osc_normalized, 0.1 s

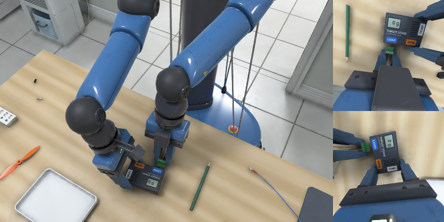R 483 -327 821, 15 29 -94, 88 -47 0, 60. L 453 -242 818, 25 -15 -96, -50 -87 0, 20. Camera 808 -284 1519, -58 8 -81, 16 99 -1

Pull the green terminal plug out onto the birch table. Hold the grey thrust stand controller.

[0.000, 0.000, 0.000, 0.000, 0.000, 0.000, -0.08, -0.020, 0.008, 0.000, 0.029, 0.049, 0.014, 0.79]
